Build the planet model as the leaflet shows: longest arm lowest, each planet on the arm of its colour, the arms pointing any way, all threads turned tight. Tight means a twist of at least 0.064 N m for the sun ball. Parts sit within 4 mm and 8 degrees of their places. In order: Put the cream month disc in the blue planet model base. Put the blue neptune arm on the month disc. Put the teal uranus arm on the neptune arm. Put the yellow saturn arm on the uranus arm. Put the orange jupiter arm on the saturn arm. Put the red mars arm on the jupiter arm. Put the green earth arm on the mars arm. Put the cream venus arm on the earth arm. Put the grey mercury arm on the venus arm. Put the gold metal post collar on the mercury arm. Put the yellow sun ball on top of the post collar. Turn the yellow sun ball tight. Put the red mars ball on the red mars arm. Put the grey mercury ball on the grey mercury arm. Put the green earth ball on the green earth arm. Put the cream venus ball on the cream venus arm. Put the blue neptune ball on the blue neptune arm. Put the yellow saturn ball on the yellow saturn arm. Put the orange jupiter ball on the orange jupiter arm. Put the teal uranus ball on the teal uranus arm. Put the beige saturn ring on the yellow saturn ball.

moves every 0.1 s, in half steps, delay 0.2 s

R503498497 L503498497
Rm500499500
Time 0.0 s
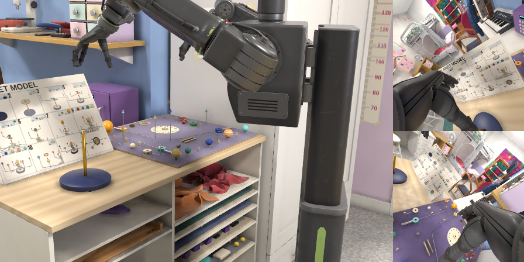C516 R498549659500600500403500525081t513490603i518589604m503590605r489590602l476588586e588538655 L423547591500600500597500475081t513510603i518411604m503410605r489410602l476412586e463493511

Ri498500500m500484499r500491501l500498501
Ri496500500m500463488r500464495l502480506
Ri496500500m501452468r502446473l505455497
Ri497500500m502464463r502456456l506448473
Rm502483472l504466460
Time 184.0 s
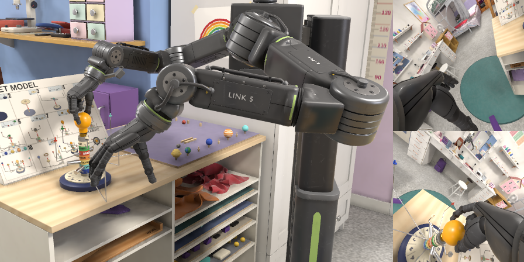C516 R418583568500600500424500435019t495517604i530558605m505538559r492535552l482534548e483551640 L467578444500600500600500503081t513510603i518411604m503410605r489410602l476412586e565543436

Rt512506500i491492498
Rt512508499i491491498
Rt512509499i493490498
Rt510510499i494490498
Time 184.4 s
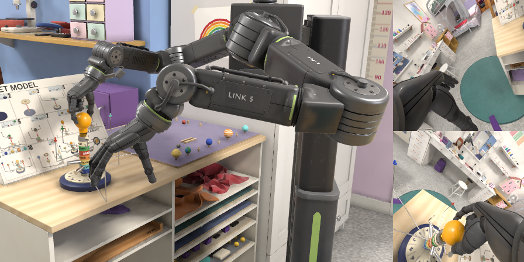C516 R418583568500600500424500435026t503511604i521563605m505538559r492535552l482534548e483551640 L467578444500600500600500503081t513510603i518411604m503410605r489410602l476412586e565543436

Rt505499500i496500500
Rt502496500i498502500
Rt501495500i500504500
Rt497496500i504502500
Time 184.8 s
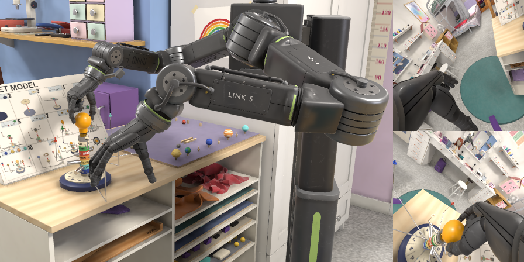C516 R418583568500600500424500435029t511510605i513565605m505538559r492535552l482534548e483551640 L467578444500600500600500503081t513510603i518411604m503410605r489410602l476412586e565543436

Rt490499500i510500500
Rt484504500i516495500
Rt483508499i516493500
Rt490509499i510492500
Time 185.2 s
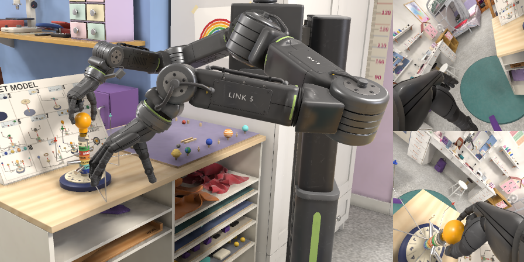C516 R418583568500600500424500435036t508505605i516568605m505538559r492535552l482534548e483551640 L467578444500600500600500503081t513510603i518411604m503410605r489410602l476412586e565543436

Rt498511500i501491499
Rt505512501i495488498
Rt507512501i493488498
Rt509507501i494491498
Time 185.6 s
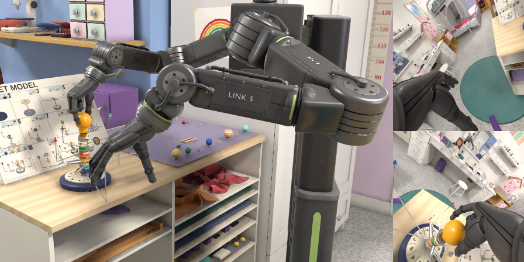C516 R418583568500600500424500435022t493514604i532560605m505538559r492535552l482534548e483551640 L467578444500600500600500503081t513510603i518411604m503410605r489410602l476412586e565543436

Rt510506501i493492498
Rt511505501i492492498
Rt511506500i491492498
Rt511506499i490492497
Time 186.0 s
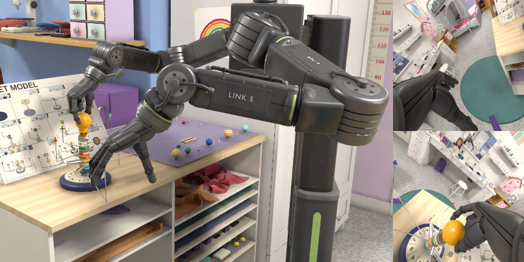C516 R418583568500600500424500435020t496516604i529559605m505538559r492535552l482534548e483551640 L467578444500600500600500503081t513510603i518411604m503410605r489410602l476412586e565543436

Rt512507499i491491498
Rt511508499i491490498
Rt510509499i493490498
hold
